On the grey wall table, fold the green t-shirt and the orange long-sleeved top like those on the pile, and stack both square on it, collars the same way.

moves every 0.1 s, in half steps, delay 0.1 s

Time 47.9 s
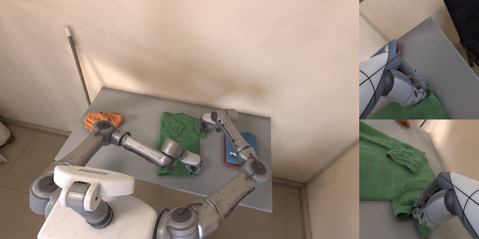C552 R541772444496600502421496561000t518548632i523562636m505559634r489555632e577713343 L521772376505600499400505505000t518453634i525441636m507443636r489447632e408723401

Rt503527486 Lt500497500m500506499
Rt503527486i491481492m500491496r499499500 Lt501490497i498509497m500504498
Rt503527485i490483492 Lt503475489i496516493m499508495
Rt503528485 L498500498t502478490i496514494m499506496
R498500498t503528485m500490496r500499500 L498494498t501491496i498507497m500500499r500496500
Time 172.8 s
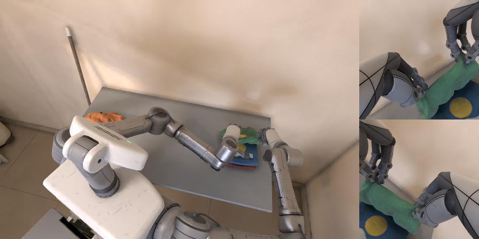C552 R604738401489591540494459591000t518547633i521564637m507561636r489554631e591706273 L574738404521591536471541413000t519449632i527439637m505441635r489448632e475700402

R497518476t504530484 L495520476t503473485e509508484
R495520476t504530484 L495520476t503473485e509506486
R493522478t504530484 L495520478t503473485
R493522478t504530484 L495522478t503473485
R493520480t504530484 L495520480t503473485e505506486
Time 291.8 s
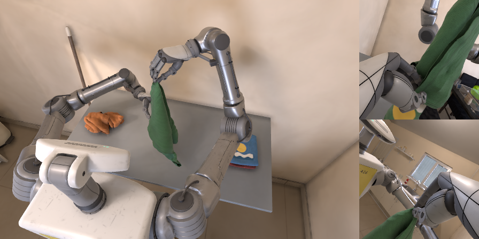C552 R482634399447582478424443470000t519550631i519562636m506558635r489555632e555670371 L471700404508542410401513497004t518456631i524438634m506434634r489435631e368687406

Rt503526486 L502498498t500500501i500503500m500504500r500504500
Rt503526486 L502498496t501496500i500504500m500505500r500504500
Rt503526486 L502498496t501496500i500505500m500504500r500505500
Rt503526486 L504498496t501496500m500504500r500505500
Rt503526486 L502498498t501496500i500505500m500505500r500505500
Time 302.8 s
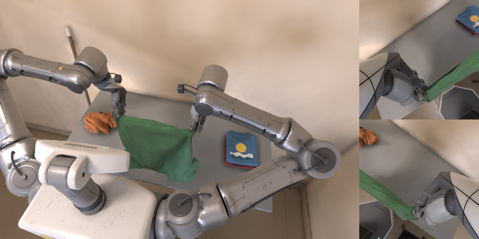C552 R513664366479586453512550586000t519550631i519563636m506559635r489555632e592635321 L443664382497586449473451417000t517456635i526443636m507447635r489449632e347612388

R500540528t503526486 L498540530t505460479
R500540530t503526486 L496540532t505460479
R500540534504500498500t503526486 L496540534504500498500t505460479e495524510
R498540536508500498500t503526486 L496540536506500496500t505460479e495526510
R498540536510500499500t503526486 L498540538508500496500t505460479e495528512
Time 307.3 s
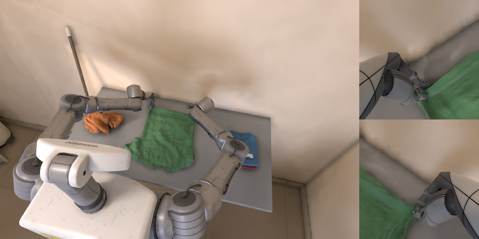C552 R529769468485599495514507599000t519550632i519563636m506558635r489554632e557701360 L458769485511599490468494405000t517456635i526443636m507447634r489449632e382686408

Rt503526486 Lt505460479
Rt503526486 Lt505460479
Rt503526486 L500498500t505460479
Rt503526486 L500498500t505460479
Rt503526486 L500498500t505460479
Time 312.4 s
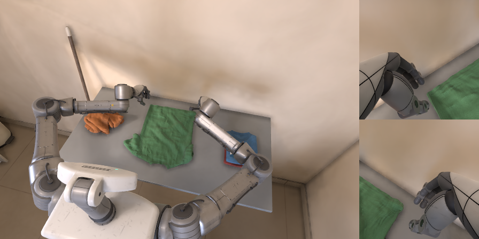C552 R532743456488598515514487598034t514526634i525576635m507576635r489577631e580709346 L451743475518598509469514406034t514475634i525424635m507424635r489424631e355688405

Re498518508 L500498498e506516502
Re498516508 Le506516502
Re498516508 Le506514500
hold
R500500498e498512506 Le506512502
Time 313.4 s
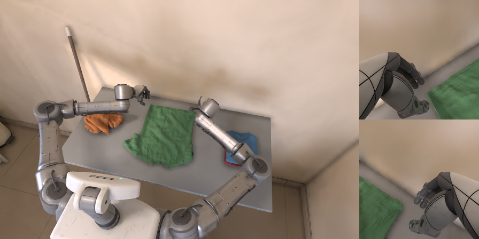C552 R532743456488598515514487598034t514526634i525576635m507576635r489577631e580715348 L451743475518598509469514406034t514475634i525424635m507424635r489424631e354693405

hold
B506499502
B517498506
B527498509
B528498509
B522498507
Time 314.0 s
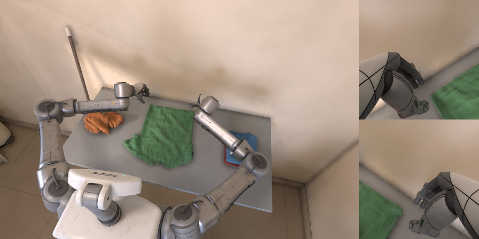C552 R531743462488598515512487598034t514526634i525576635m507576635r489577631e581715356 L450743480518598509470514406034t514475634i525424635m507424635r489424631e355693409

hold
hold
hold
hold
hold
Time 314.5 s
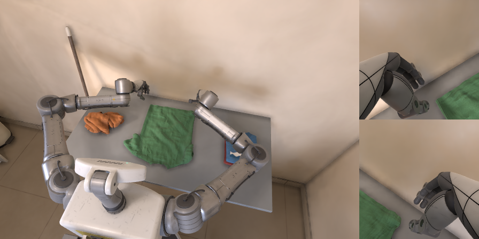C552 R531743468488598515511486598034t514526634i525576635m507576635r489577631e582715362 L449742485518598510471515405034t514475634i525424635m507424635r489424631e354693413

hold
hold
hold
hold
hold
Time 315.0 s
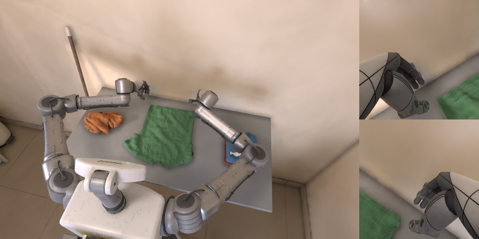C552 R531744469488598514511487599034t514526634i525576635m507576635r489577631e582715362 L449743486517598509471514405034t514475634i525424635m507424635r489424631e355693413

R498500496500498500500 L504500498500502500500
R495500476500488498500 L524502493500510502500
R493500451500476496500 L549502489502520504500
R494500440500470494500 L563502486502526504500
R492500439500468496500 L565502486502526504500
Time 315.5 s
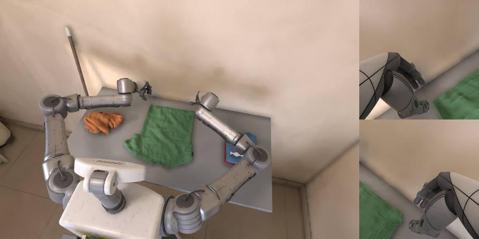C552 R530744464488598514502487599034t514526634i525576635m507576635r489577631e585714359 L454744486517598508464514408034t514475634i525424635m507424635r489424631e358693415

R491500441500468496500 L563504486502526504500
R491500441498468496500 L561504486504526504500e551494515
R490500439498468496500 L561504486504526504500
R490500439498468496500 L561504486502524504500
R491500441500468494500 L563504486502524504500
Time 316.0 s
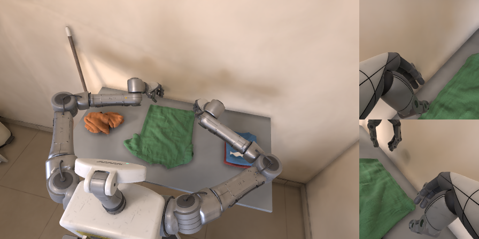C552 R528745449489599511474487596034t514526634i525576635m507576635r489577631e592711348 L471745482514599506443513419034t514475634i525424635m507424635r489424631e369692418

R489500441500470494500 L563504488502526504500
R490502439498470496500e516478467 L561504488502526504500
R489502441498468496500e514474471 L559504485502526504500
R489500441498468496500 L561502486502526504500
R489500441498468496500 L561504486502526504500i500499500m500499500r500499500
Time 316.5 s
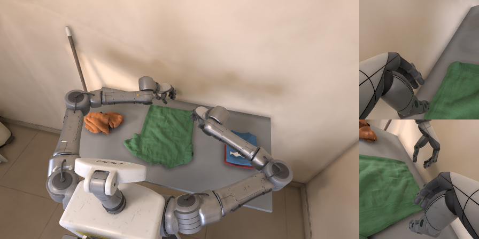C552 R526745434491599508448488584034t514526634i525576635m507576635r489577631e597706338 L488747479511599504425511435034t514475634i525424635m507424635r489424631e384691421

R489500441500468496500 L561502488504524504500
R487504441500468494500 L559506487504524504500
R487510447498468496500 L549512489502524502500
R485520453496466498500 L539520492500524502500
R482526457496466498500 L532526496500524502500
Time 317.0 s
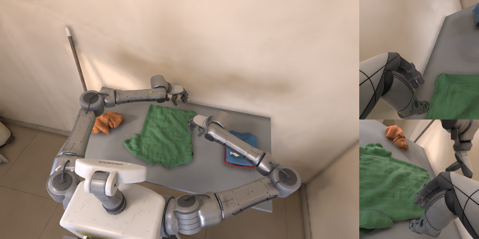C552 R523747418494600506423491564034t514526634i525576635m507576635r489577631e600702330 L505750476507600504411508456035t514475634i525423635m507423635r489423631e402695421

R482528459498466496500 L532526496500526502500
R482526457498466496500 L532528494500526502500
R482526457498466498500 L533526492500524500500
R484526457498464498500 L532524494502524500500
R484526457498464498500 L532526494502524502500
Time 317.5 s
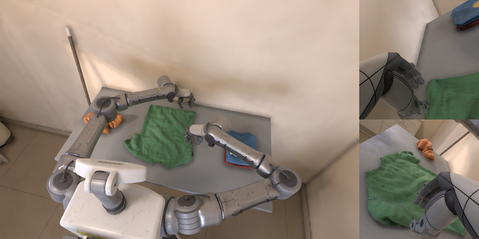C552 R520754408495600503408494540034t514526634i525576635m507576635r489577631e600704329 L513757476506600501403507476035t514475634i525423635m507423635r489423631e414701420

R482526457496466498500 L532526494500524502500
R484530461498470498500 L530528494500522502500
R489548475498480498500 L516544493500514502500
R495562490e496528508 L504554492500506504500
R496544498e496520508 L494538496e560510463
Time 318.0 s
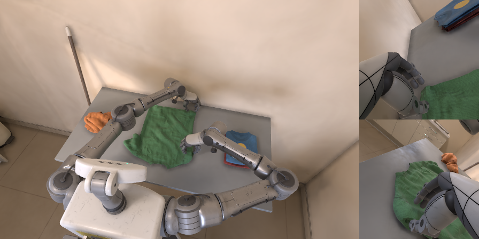C552 R517764398496600501401496513034t514526634i525576635m507576635r489577631e600708331 L522766475505600500400505495035t514475634i525423635m507423635r489423631e436708412

L495514490
R496498498
L490494493
hold
hold
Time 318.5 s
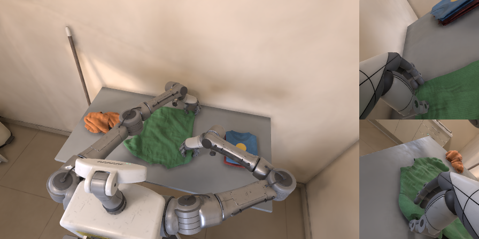C552 R516769398496600500401496513034t514526634i525576635m507576635r489577631e599711331 L522771475504600500400504495035t514475634i525423635m507423635r489423631e444709407

hold
hold
R496498500
hold
R498498500
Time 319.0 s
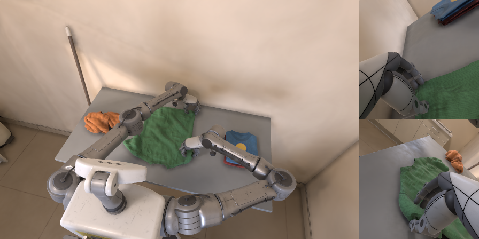C552 R516770398496600500401496513034t514526634i525576635m507576635r489577631e599711331 L522771475504600500400504495035t514475634i525423635m507423635r489423631e444709407

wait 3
R498500500 L494498492
R498502500 L494500492
R498504498 L494502492
R496504498
R496504498
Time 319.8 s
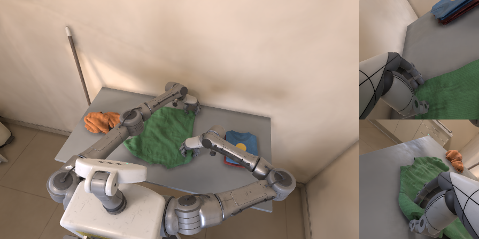C552 R517770398496600500401496513034t514526634i525576635m507576635r489577631e599711331 L522772475504600500400504495035t514475634i525423635m507423635r489423631e444709407

R496504498 L492500492
R498502498
L494500492
R498500500 L494500492
hold
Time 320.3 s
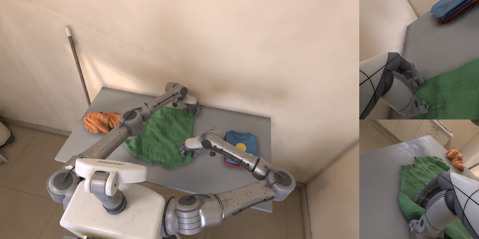C552 R516771398496600500401496513034t514526634i525576635m507576635r489577631e599712332 L522772475504600500400504495035t514475634i525423635m507423635r489423631e445710406

R498500498 L492500494
Lt500501500
hold
L494500492500500500500
hold
Rt500501500i500499500m500499500r500498500 Lt500500501i500501500m500501500r500502500
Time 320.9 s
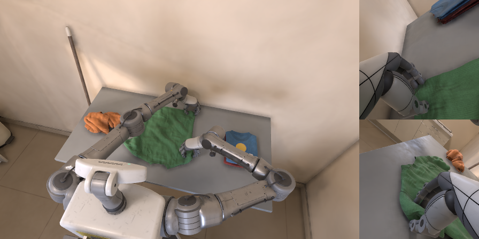C552 R517772398496600500401496513034t514526634i525576635m507576635r489577631e599712331 L522772475503600500400503495035t514475634i525423635m507423635r489423631e445710406

R496500500m500498500 L492500494t500497500i500502500r500505500
R494502500t500503500m500499500 L490502493t501488498i499507499m500504499r500506500
R494502500t500502500r500497500 L488504493t502476493i499513497m499507498r500505500
R494502500t501511498i499495499m500498500r500495500 L488502493t503469489i498517495m499510497r500503500
R494502500t502521494i499488497m500494498r500495500 L488500493t502476491i499514496m500509498r500503500
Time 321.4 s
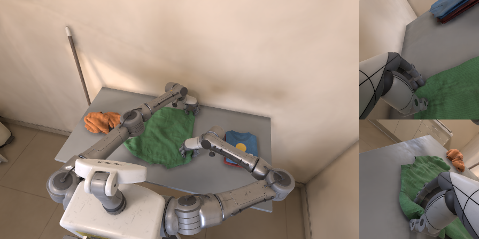C552 R516772398496600500401496513031t515528634i525575635m507575635r489574631e599713332 L521773475503600500400503496020t516464632i524430634m507427634r489428631e445710406

R494500498t503531488i498483495m499491497r500496500 L488500491t500488495m500506499r500504500
R494500498t503528488i499484495m499491497r500497500 L486502491t499492498r500504500
R492502500t501518492i499489496m500493498r500497500 Lt499494498i499508498m500502500r500504500
Rt501517492i499488496m500494499r500497500 L490502493t499495499r500504500
R496502500t501517492i498487496m500494499r500497500 L490502493t499495499i499509498m500503501
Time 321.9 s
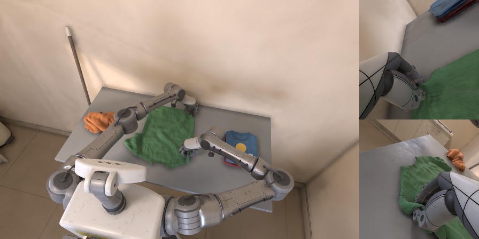C552 R515773398496600500401496513001t519549629i524564633m506566633r489568631e599713333 L520773475504600500400504495000t519450629i524435634m506435633r489434632e437711411

R494502500t501517492i498486496m500494499r500497500 L488504493t499494498m500503500r500503500
Rt501518491i498485495m500493498r500497500 L488506495t500492497i499511497m500504500
R494504500t501519491i499485495m500493498r500497500 L488506497t500490496i499512496m500504499r500502500
Rt501521490i499484494 L488506495t500487495i499514496m500505499r500502500
R494504500t502522490i499484494m500493498 L488506495t501483492i498516494m500506498
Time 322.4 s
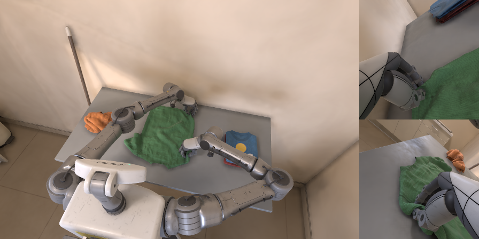C552 R514773399496600501401496513000t518548630i524563634m506564634r489563631e598714333 L519773475504600500400504495000t519451630i524436634m506438633r489438632e432712413

Rt502522489i498483493m500492497r500498500 L488506497t501481490i498518493m500507497r500502500
R494504500t502523489 L488506497t502479489i497519492m499508497r500502500
R494504500t502523488 L488506497t502479489
R494504500t502523488i498482493 L490506497t502478489i497520492
R494504500t502523488m499491496r500499500 L490506497t502478489
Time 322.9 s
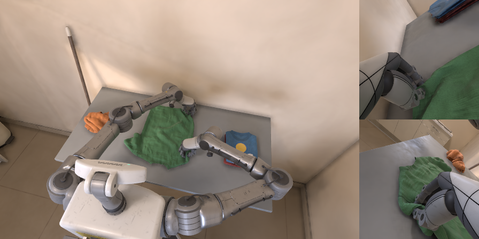C552 R513773399496600500401496513000t519548630i524564634m507564634r489561631e598714334 L517773474504600500400504495000t519450630i524436635m506440633r489441632e429712414

Rt502523488m499491497 Lt502478489r500501500
Rt502524488 Lt502478488i497521491m500507497
Rt502524488 L494506498t502478488m500508497r500501500
Rt502524488m500491496 Lt502478488i497522491
Rt502524488 Lt502478488
Rt502524488i498482493 Lt502478488r500501500
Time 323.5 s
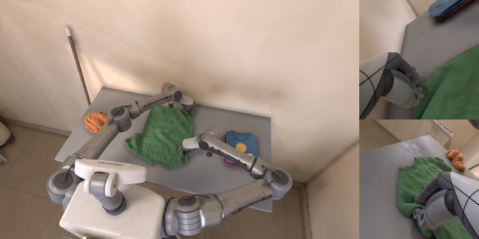C552 R513773399496600500401496513000t518548631i525563635m506564634r489560631e598714334 L517773474504600500400504495000t519449630i523436635m506441634r489443632e428712414

Rt502524487r500499500 Lt502477488
Rt502524487m500490496 Lt502477488
Rt502525487i497482492 Lt502477488
Rt502525487 Lt502477488
Rt502525487 Lt502477488i499523491
Rt502525487 Lt502477488
Rt502525487 Lt502477488
Rt502525487 Lt502476487m500509496r500501500
Rt502525487 Lt502476487
